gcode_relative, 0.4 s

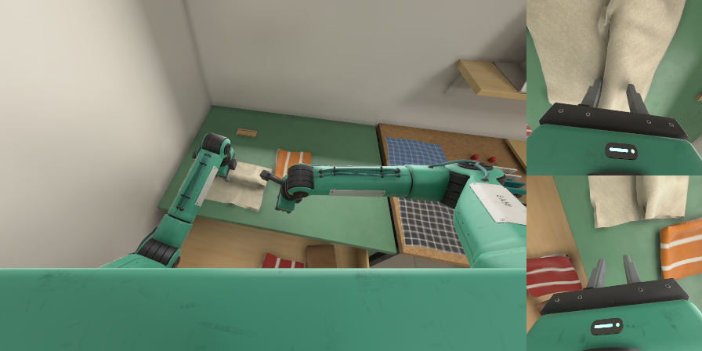R 462 -58 853, 18 20 -96, 96 -23 14, 34. L 616 143 813, 16 -5 -99, 95 -25 17, 49. Base. Head 0 55. Camera 127 0 1504, 57 0 -82, 0 -100 0

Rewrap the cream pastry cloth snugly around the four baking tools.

T2 G91 G1 X1.6 Y1.2 Z-2.5 A2.5 B7.9 C-0.3 S48.7
